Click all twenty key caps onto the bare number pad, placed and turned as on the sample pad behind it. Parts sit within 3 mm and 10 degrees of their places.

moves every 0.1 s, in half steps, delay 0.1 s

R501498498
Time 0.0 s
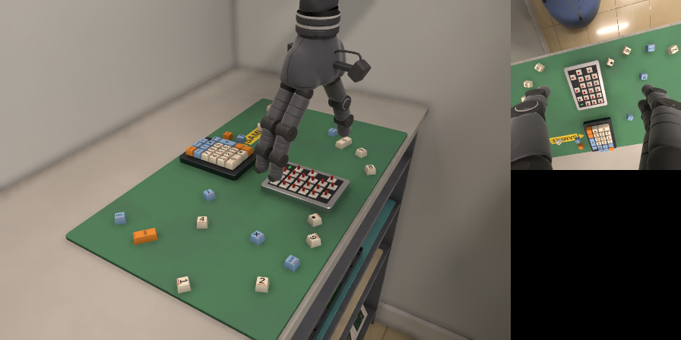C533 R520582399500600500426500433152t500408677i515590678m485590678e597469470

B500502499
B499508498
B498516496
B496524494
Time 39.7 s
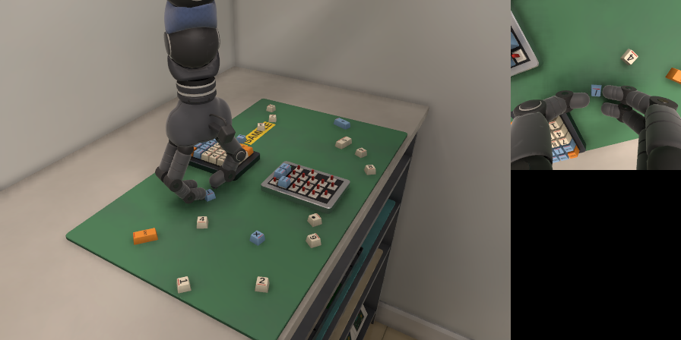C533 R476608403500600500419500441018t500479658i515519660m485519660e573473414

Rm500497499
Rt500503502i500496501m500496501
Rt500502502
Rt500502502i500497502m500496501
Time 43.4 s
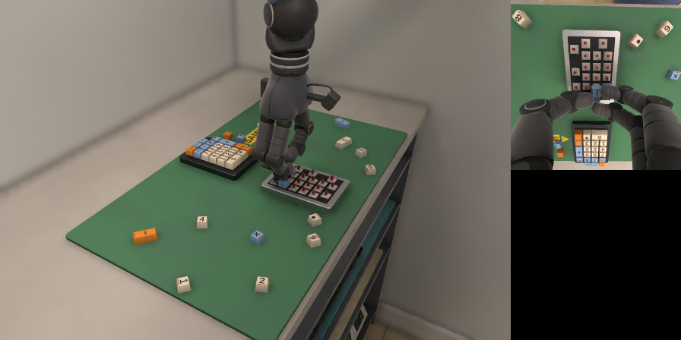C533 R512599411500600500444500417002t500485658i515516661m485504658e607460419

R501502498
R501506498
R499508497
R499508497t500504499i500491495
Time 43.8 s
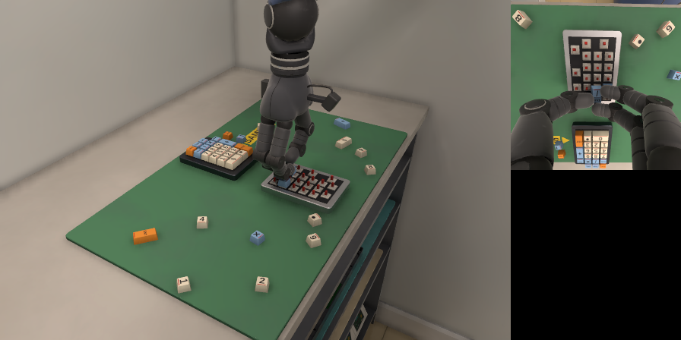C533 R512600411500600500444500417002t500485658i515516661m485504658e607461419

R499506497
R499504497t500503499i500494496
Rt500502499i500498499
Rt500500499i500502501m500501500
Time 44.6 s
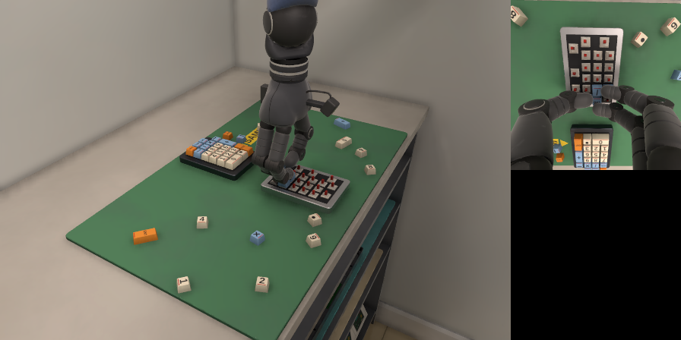C533 R512602411500600500444500417007t500483659i515518661m485506658e606462420

Ri500500499m500509502
Ri500499499m500505501
Ri500499499
R501496496t500498500i500501500m500503500
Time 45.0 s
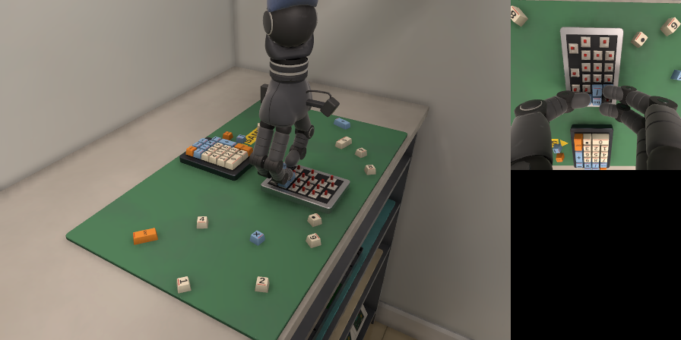C533 R512602411500600500444500417016t500480659i515519660m485517660e606462420

R501490496
R499484497m500502500
R499486497
hold
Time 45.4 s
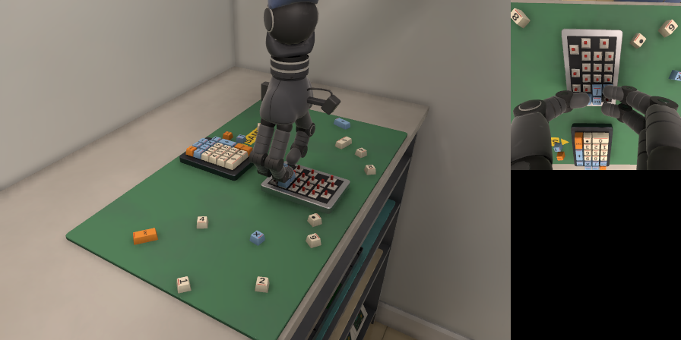C533 R512601411500600500444500417019t500478659i515520660m485520660e606462419

hold
hold
R494500479494500504500
R489502463489500509500
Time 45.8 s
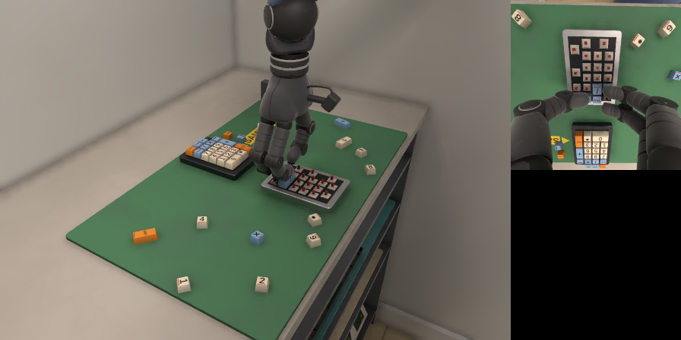C533 R512601409499600498444498417020t500478659i515520660m485520660e608462420

R495508471
R499512489497500503500
R497514495
R499514497e495510503
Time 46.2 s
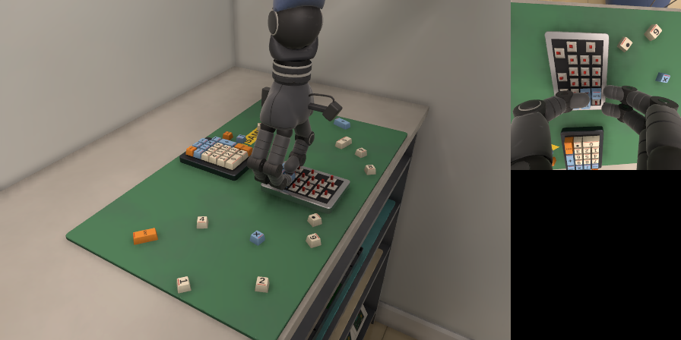C533 R511602406496600494444493418019t500479657i515520660m485520660e610465421

R499514497t500499502
R497510495
Rt500498504
Rt500498505
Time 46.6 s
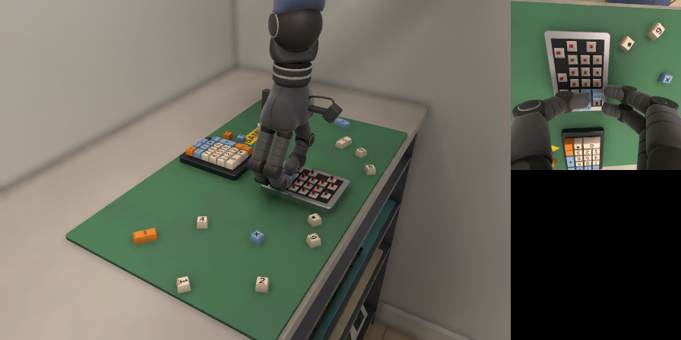C533 R511603406496600495444494418019t500479656i515520660m485520660e609465421

R497506495500500500500
R497490495503500497500t500497505
R497476491506500496500t500497505
R487474470506502496500
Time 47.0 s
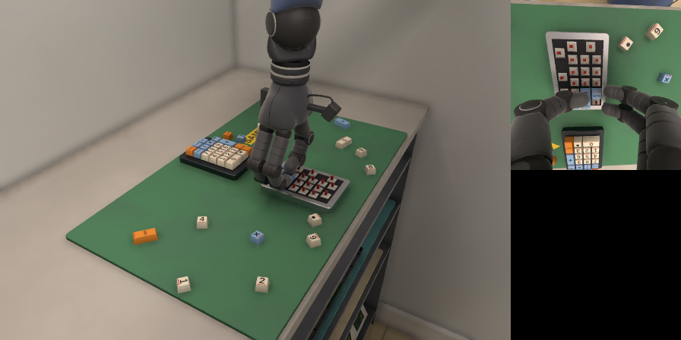C533 R511602406498600497443496418021t500477660i515520660m485520660e607464420

R478480446506506496500t500501499
R469490427503508497500t500502497e446494491
R463496414501508498500e442502491
R460498411500508500500e442508491
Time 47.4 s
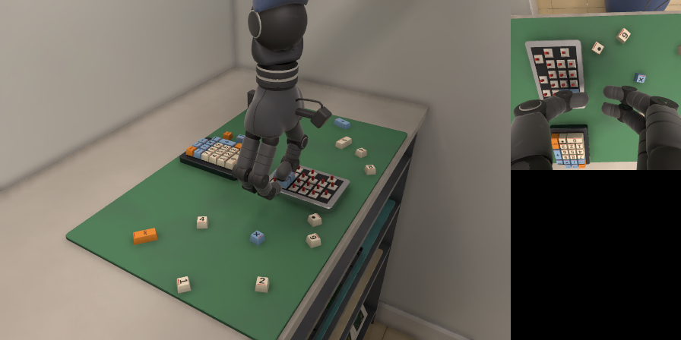C533 R505599393500600500440500420020t500478659i515520660m485520660e599460418

R464500412500510500500e441508489
R472508432500508500500
R480514451
R489510475
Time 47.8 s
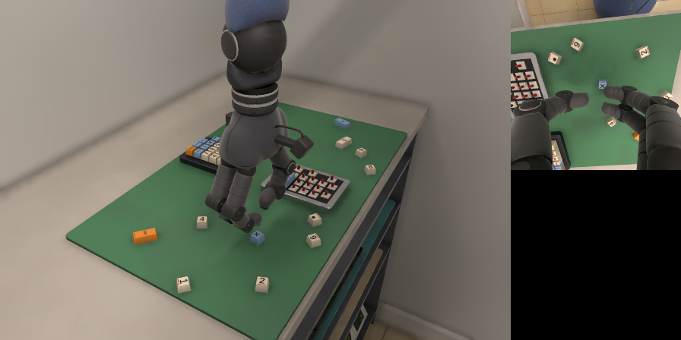C533 R498600377500600501435501424020t500478658i515520660m485520660e586462415

R497502491500502500500
hold
hold
R499516497i500499500
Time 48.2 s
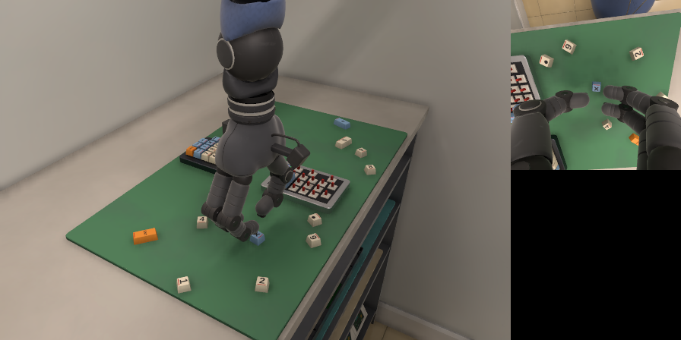C533 R498601375500600501434501425020t500478658i515520660m485520660e583463415

R497534497500498500500t500501499i500498499m500499499
R499530497t500502500i500498500m500498500
R501516498t500501500i500499499m500499500
R501506496t500503499i500498499m500498499
